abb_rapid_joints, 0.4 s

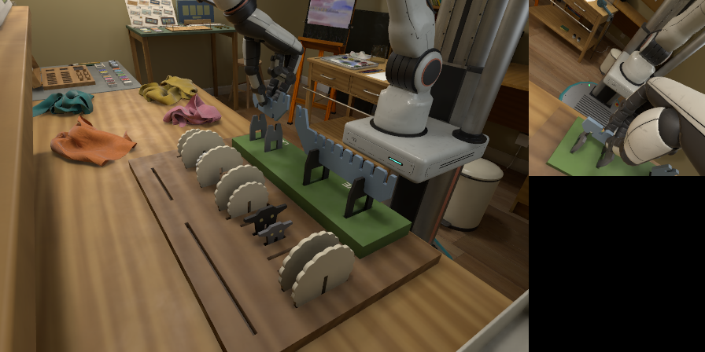R joints 2 25 81 -58 143 121, 517 -42 171, 0 0 -100, -100 -1 0, 0, tips 21 55 176, 33 76 178, 9 76 178, -14 61 79, -31 59 72. Torso joints 417. Camera 912 583 405, -45 -72 -52, -86 52 3
MoveAbsJ [1.8,25.0,81.4,-58.1,143.2,121.3], vmax, fine, tool0;
g_MoveTo 0.2;
Set_thumb [21.0,54.7,176.2];
Set_index [33.3,76.3,177.9];
Set_middle [9.0,76.0,177.7];
Set_ring [-14.0,60.8,79.2];
Set_little [-31.2,59.0,71.9];
Set_torso [416.8];

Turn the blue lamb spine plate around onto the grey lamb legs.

MoveAbsJ [1.8,25.1,81.6,-57.6,142.6,121.8], vmax, fine, tool0;
g_MoveTo 0.0;
Set_thumb [22.2,72.6,170.2];
Set_index [31.5,67.7,175.2];
Set_middle [7.7,67.4,173.6];
Set_ring [-14.3,60.4,79.5];
Set_little [-30.7,59.0,71.9];
